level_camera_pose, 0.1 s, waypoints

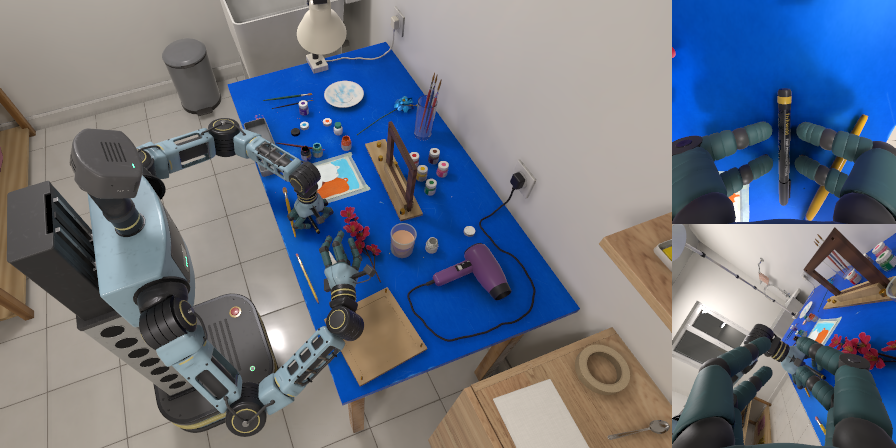R -35 997 619, -5 0 100, 57 82 2, 26, tips 19 -21 131, 19 21 131, -19 21 131, -19 -21 131. L -131 1191 814, 0 100 0, -89 0 -45, 21, tips 19 19 109, 19 -18 109, -19 -18 109, -19 19 109. Base. Camera 1185, -4 83 56, 100 5 0
R491749405495500600557582502026t500500500i500500500m500500500r500500500 L467798454500600500411500455021t500500500i500500500m500500500r500500500 B500500500

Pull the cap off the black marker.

R491749405496500600556583502026i500501500 L467799454500600500411500454021t500500499m500499499r500501500
